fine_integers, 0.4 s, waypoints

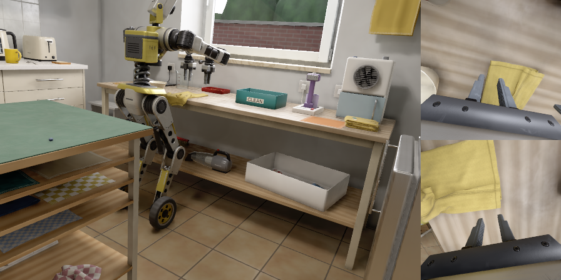R 514 -55 886, 0 4 -100, 100 9 0, 30. L 519 128 887, 0 0 -100, 5 -100 0, 29. Base. Camera -1353 -1382 1121, 80 54 -28, 58 -81 8
51411,-5549,88551,-21014,-22975,-395,3046,51908,12784,88737,31381,845,-27,2936,0,0,0

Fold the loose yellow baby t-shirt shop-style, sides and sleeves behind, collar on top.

52281,-5095,87157,-21203,-22964,-197,2746,52296,12552,87228,31381,901,-24,2936,-17,0,0
